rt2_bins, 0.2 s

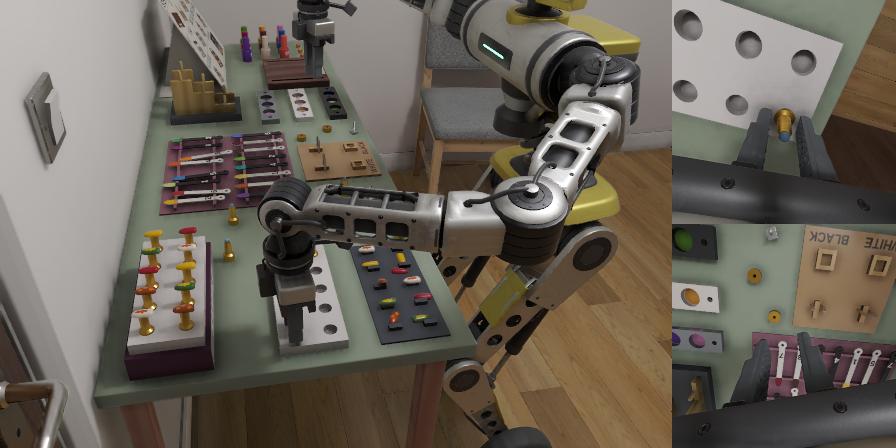R 360 -350 182, 1 0 -100, -26 97 0, 27. L 536 294 35, 0 0 -100, 0 100 0, 27. Base. Camera 627 886 636, -21 -79 -57, -97 25 1

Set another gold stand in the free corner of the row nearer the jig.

0 128 128 128 128 128 128 192 128 128 143 128 128 128 193 128 128 128
